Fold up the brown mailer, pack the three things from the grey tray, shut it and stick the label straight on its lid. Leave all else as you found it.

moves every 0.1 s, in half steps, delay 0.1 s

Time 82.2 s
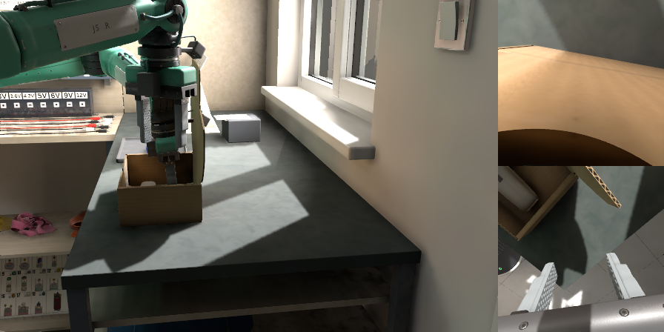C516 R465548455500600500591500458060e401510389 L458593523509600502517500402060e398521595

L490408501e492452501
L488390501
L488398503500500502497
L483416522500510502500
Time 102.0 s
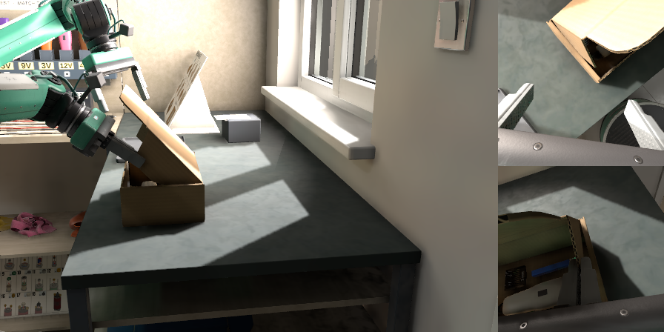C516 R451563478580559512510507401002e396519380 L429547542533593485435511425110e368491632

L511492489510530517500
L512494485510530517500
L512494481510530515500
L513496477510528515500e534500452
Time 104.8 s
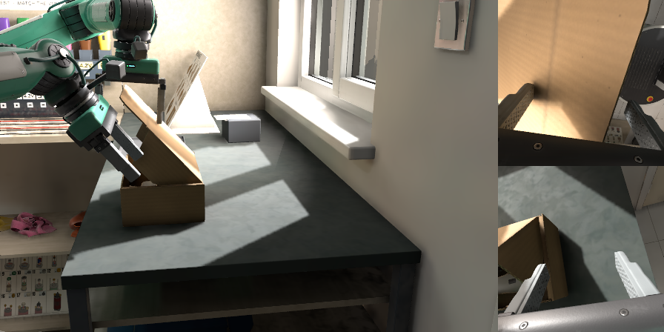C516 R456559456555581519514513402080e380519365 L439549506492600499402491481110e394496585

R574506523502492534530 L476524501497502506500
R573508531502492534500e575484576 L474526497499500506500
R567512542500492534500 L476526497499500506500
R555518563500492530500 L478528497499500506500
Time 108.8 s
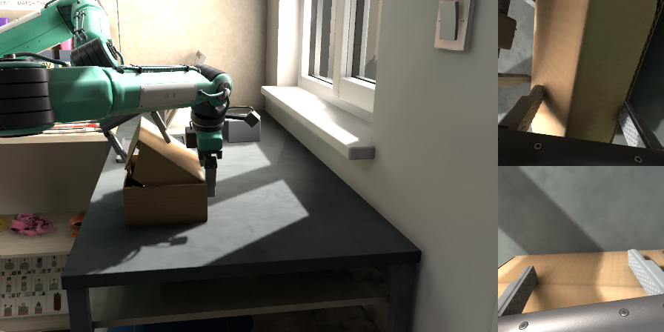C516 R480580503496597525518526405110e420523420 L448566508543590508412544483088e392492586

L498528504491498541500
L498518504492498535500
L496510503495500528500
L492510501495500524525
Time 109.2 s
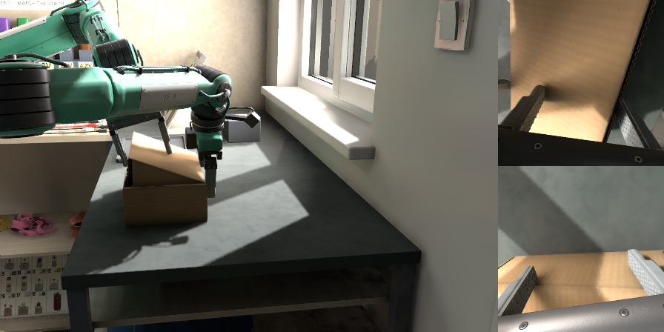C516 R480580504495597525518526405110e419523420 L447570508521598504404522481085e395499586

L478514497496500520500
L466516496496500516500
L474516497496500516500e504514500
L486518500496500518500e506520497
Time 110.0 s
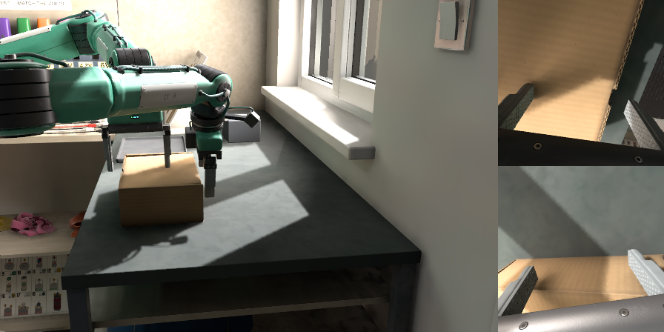C516 R479580504495597525519526405110e419523420 L442575507501600500402501481110e397505586

L496474502
L496488502
L498496502
hold
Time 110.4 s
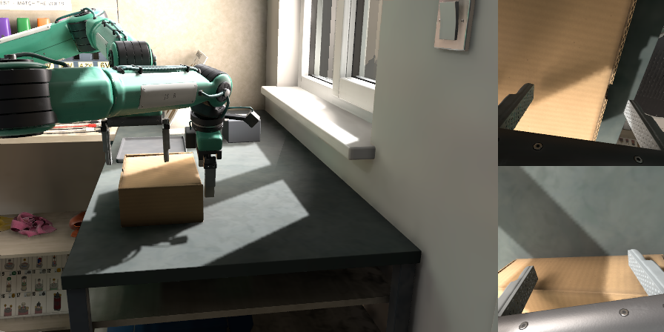C516 R479580504495597525519526405110e419523420 L442571507500600500402500481110e396504587

hold
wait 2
L498498504
hold
hold
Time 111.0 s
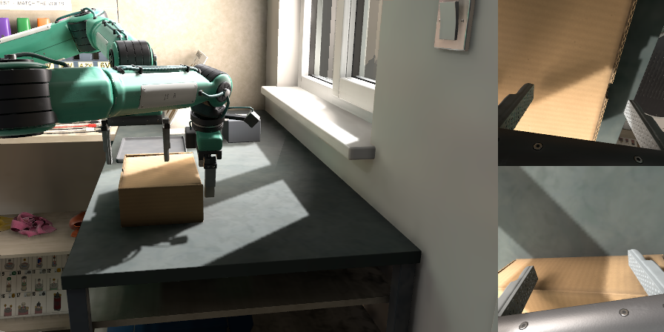C516 R479580504495597525519526405110e419523420 L442571507500600500402500481110e396504587

hold
L501474528503498494460
L505454559504498486460
L506460585504500480460e469464571
L508480600505500476460e464470580
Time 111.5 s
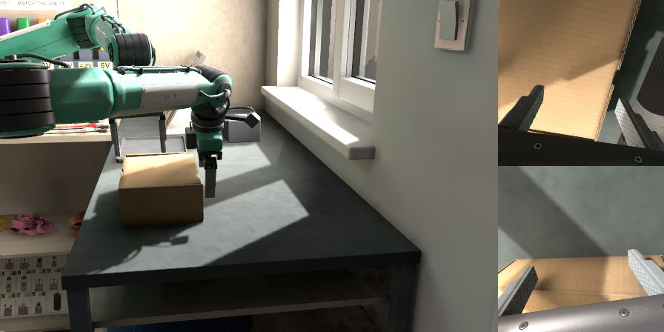C516 R479580503495597525519526405110e419523420 L443566513505600502402505480076e394501592

L509490606505500474477e461482586
R500492500500500500460 L509494606505498474500e460490584
R505460505498500500460e502478518 L509494606505498474500e456492581
R507426509494500499460e502460532 L509494606507500475500e454496579
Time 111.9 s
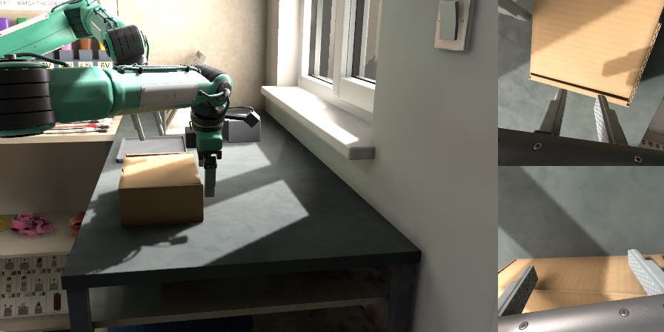C516 R479580504495597525519526405110e419522420 L445564536524597505405524480034e385495611

R500416514484500496460e502450547 L509494608507500475500e453502575
R489428521474498495461e503446561 L509494608505498476500e449506572
R483440524468498494500 L509494608505498474500e445510572
R483450522469500492500 L509494606507498475500e443516572
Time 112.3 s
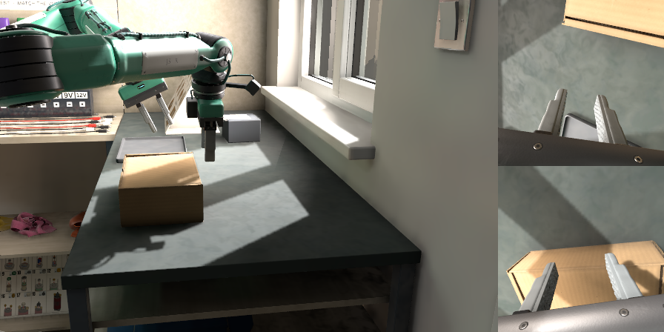C516 R480564507497599514519515403047e419511429 L447563559542590510412543481034e373495629

R489470511480500496500 L510494604507498475500e441520567
R494488501494500499500 L510492604507500475500e440522563
L510494602507500475500e438528563
L510492602505498474500e436532559
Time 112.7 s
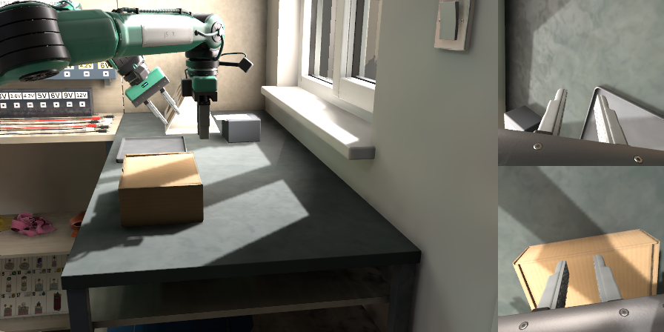C516 R478557510500600500520500402031e419505437 L450562583558580514422560483034e360498644

R498500500 L508492604505498474500e435538555
L508492604507498475500e436538549
L508492604507498475500e436540545
L508492604505500474500e435544540
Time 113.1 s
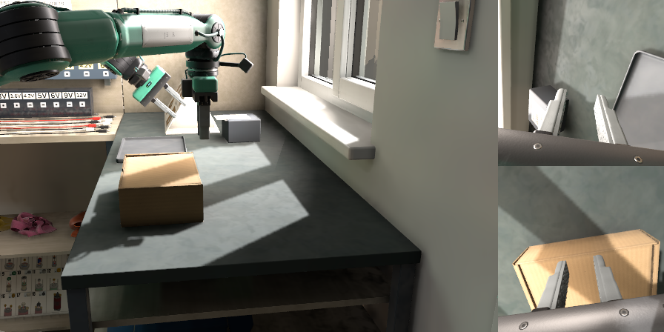C516 R478557510500600500520500402031e419505437 L452561606572567518435575485034e344506657

L508492604505500474500e437544535
L506492603507498475500e440540529
L506490601507498475500e445536524
L508490602505498474500
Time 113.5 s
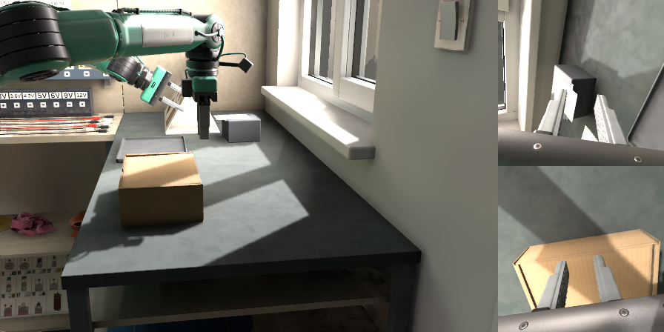C516 R478557510500600500520500402031e419505437 L454560629584551521451586488034e330515665

L506490601505500474500
L505492595507500477500
L501494559504498484500
hold
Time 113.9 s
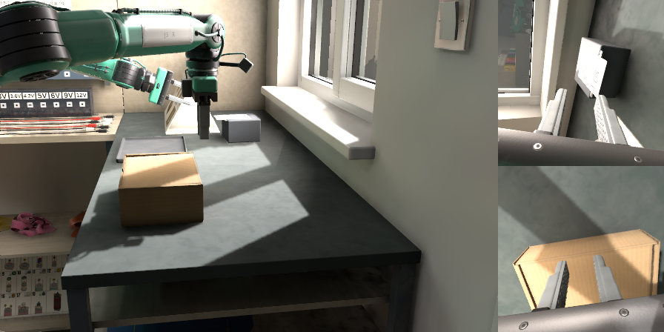C516 R478557510500600500520500402031e419505437 L455558652591534523467594492034e319524668

hold
L498496496
hold
hold
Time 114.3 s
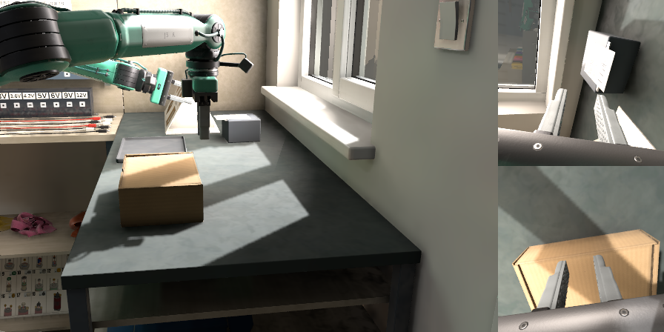C516 R478558510500600500520500402031e419505437 L455558654592531524470595492034e318525669

hold
R498498496 L500496496
hold
L498496496
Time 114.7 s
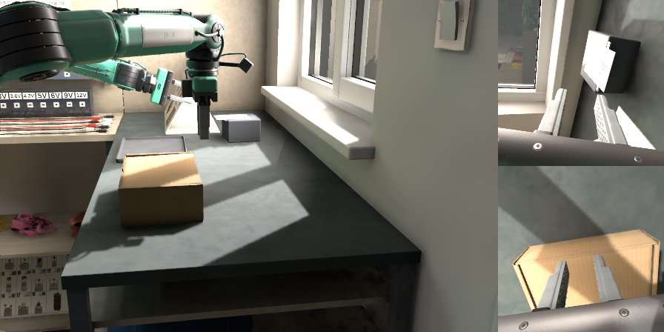C516 R478557510500600500520500402031e419505437 L455558654592531524470595492034e318525669

hold
hold
L519530492502498500500
L540562489502494500500e564504488
L550574486502492500500
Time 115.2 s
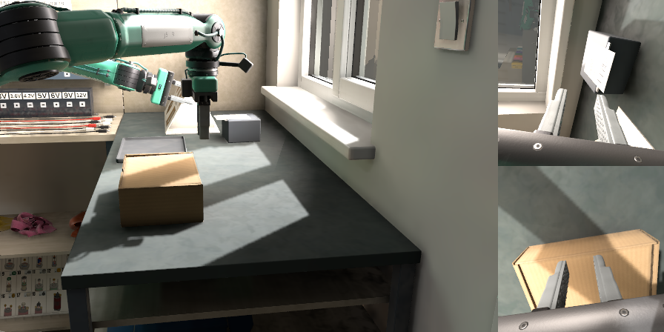C516 R477557510500600500520500402031e419505437 L457561654592531525470595492034e320525668

L552566490502492500500
L560548501
L567528512502498500500
L549510510
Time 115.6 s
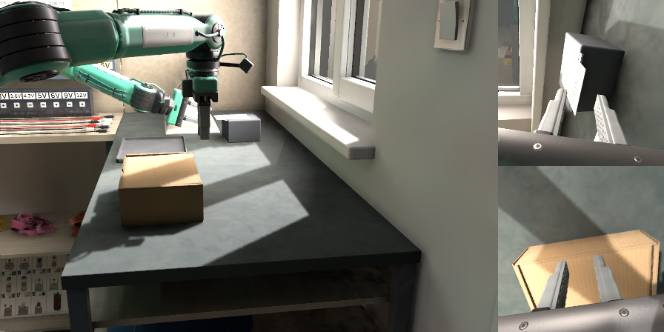C516 R478558510500600500520500402031e419505437 L469575653590531530470595492034e336528664

L524500505
L506494501
hold
hold
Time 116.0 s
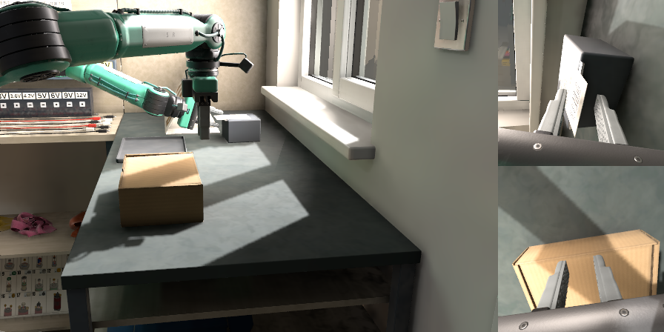C516 R478557510500600500520500402031e419505437 L477577655590531530470595493034e343529661

L498496498500500500466
hold
hold
hold
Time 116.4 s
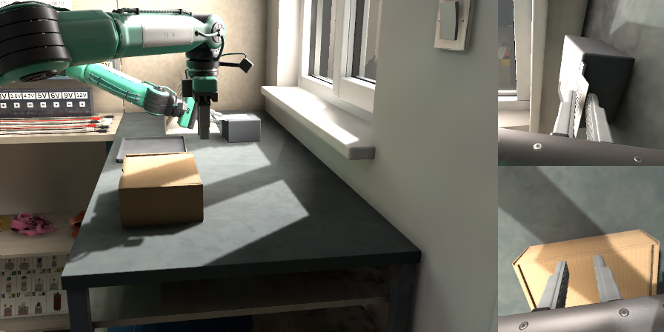C516 R478557510500600500520500402031e419505437 L477577654590531530470595493006e343529661

L496516500
hold
L496510500
L488490497
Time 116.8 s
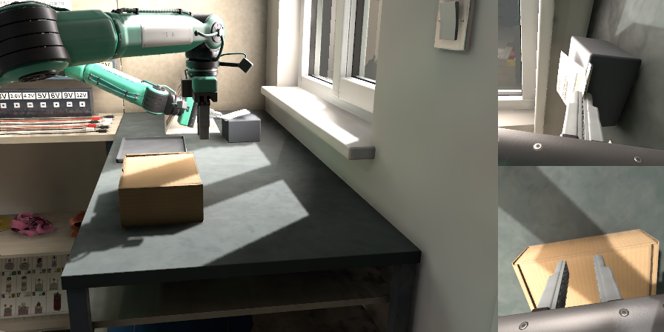C516 R478557509500600500520500402031e419505437 L477575654591529530472596493000e343529662

L477466493e485470504
L460446485
L444444479
L438446480
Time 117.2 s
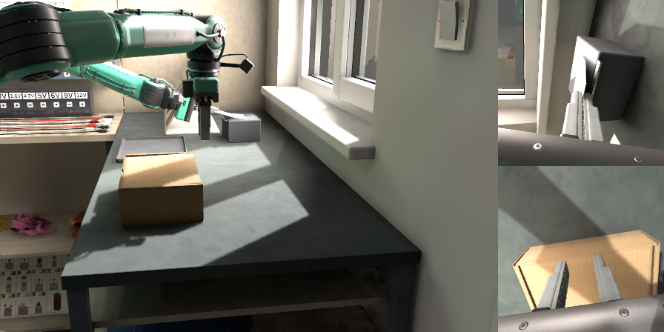C516 R478558510500600500520500402031e419505437 L473569653590531530470595493000e338525663

L448452484
L469472488
L491490495
hold
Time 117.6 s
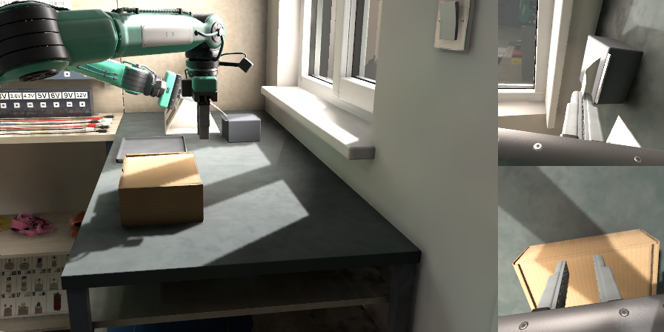C516 R477557510500600500520500402031e419505437 L462560650590531530470595492000e328523666

hold
L502494454
L505492408e548486484
L510492388e565482476
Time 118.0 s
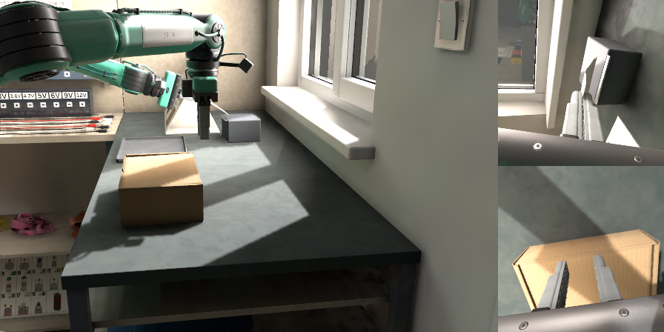C516 R478557510500600500520500402031e419505437 L462560647590531530470595492000e330522666

L511494393e566486474
L509496396e566492472
L507494396500502498500e569490466
L507492394e569486462
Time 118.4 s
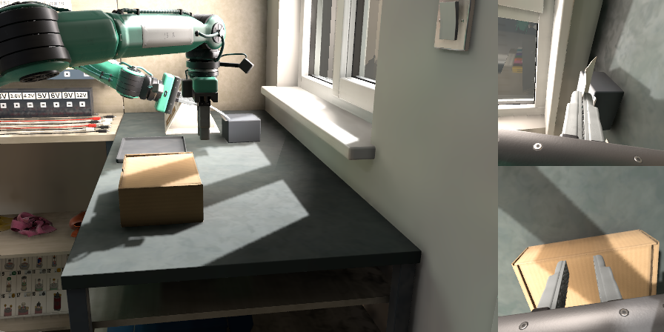C516 R478558510500600500520500402031e419505437 L465559623590531530470595492000e343519660

L507494394500502500500e572488456
L503494392e572488452
L499494393e571488448
L497494395e567490448
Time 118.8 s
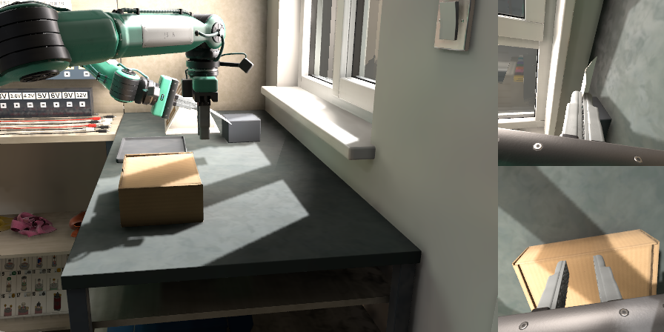C516 R478557510500600500520500402031e419505437 L467558600591531529470595493000e358516651

L493494394500502500500e565496443
L490492396e564494437
L486494396e563492433
L483494395500502500500e559496431
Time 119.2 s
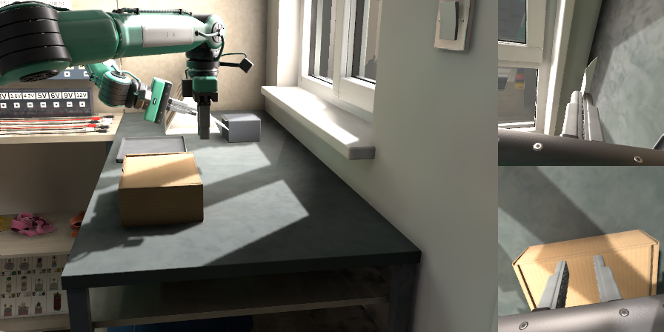C516 R478557510500600500520500402031e419505437 L466557577591531528470595493000e372514639

L480494397e555498428
L478494399e554500424
R498498500 L474494398e550500423
L472496400500502500500e546502419
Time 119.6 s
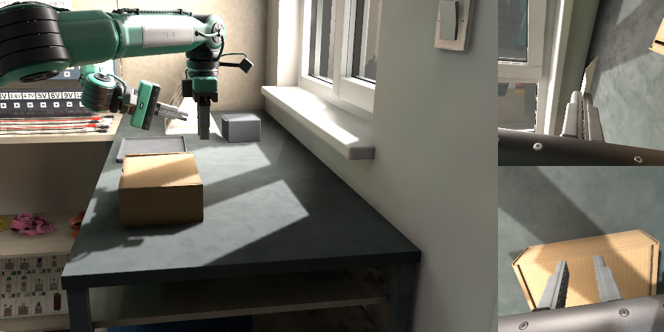C516 R478557509500600500520500402031e419505437 L462556554591531527470595493000e384513623

L470496402e540498420
L468494401
L466494399
L468494401500502500500
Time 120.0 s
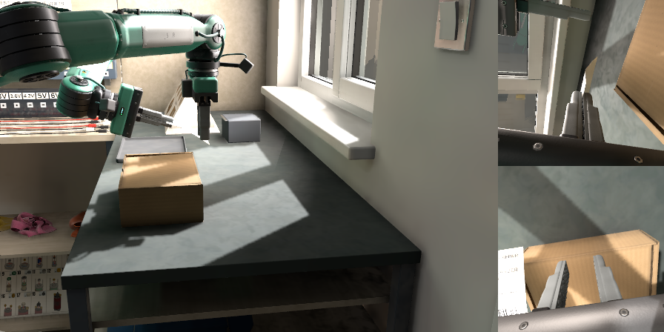C516 R478558509500600500520500402031e419505437 L456555532591531527470595494000e393512605

L468494401e525506410
L468494401e520502406
L469494408e515506413
L478496445e507504446
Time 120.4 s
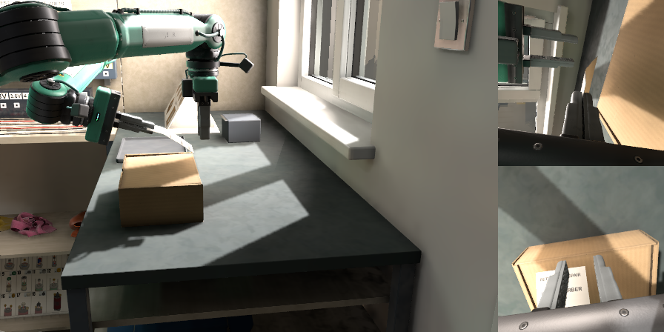C516 R478558509500600500520500402031e419505437 L449554510591531526470595494000e399513584

L492498485
L498498504
hold
hold
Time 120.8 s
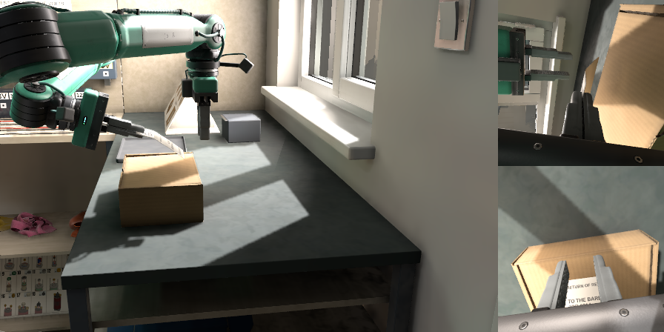C516 R478558509500600500520500402031e419505437 L447554503591531526470595494000e400513577

hold
hold
L498498504
hold
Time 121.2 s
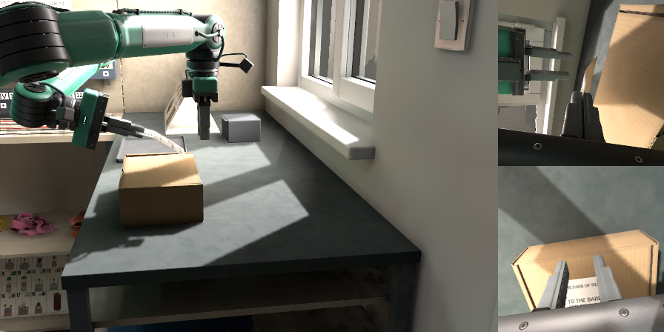C516 R478558509500600500520500402031e419505437 L447554503591531526470595494000e400513577

hold
hold
R488508499 L498512502
R480516498 L500524502
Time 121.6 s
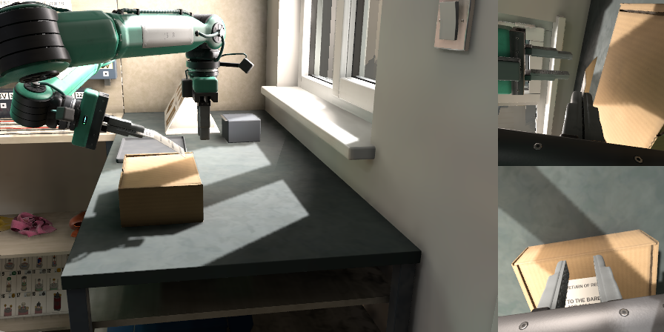C516 R478558509500600500520500402031e419505437 L447554503592531526470595494000e400513578

R478520497 L500528500
R478518497 L498528500
R476518497 L494530501
R476518497 L490526501
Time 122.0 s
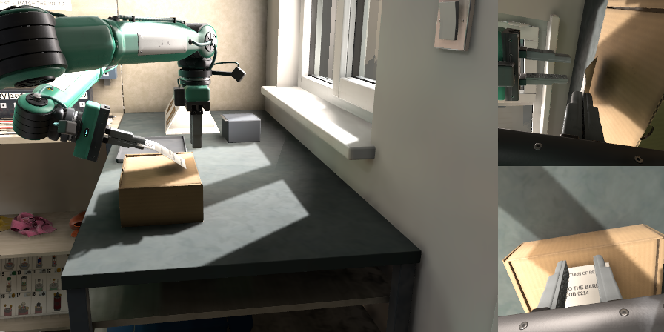C516 R473562508500600500520500402031e419506433 L447561503591531526470595494000e401517577

R478518495 L488526499
R478518497 L488528499
R478518497 L488526499
R480518498 L488522501
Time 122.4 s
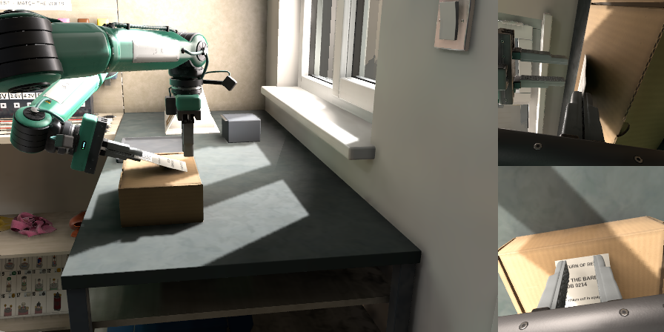C516 R469567508500600500520500402031e419508429 L445567503591531526470595494000e401521576

R486522498 L492514501
R492528501
R498526502e503510504
R498520502 L498498502498500500513
